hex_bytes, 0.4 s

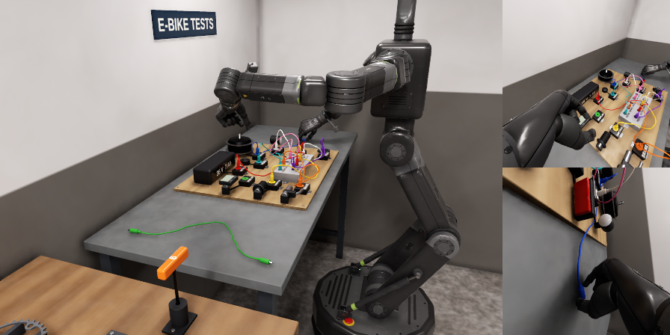R 268 585 1967, -22 81 55, -94 -2 -35, 13, tips 15 26 125, 15 65 125, 6 43 72, -10 40 65, -21 39 59. L -30 306 1205, 45 82 36, 62 0 -78, 11, tips 15 -29 125, 15 -66 126, 6 -43 74, -10 -40 66, -22 -39 59. Base. Camera 1421, -1 35 94, 100 2 0

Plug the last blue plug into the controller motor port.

8197F97ED8224F1827E717FE8177FF8008008008017FE80F800800800800800800800800800800800800E2D800800800800800800800800800800800800800800800800800800
